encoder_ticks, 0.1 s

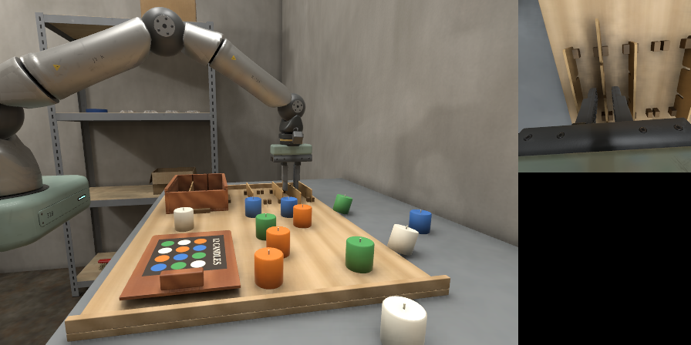R joints -11 57 0 65 0 58 -78, 690 133 842, 0 0 -100, -100 0 0, 20. Torso joints 496. Base. Camera 472 -622 1013, 16 97 -16, 99 -17 -1
1919,2691,2053,2792,2043,2709,1159,20,496,0,0,2048

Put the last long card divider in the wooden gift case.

1919,2695,2053,2795,2043,2701,1159,20,496,0,0,2048
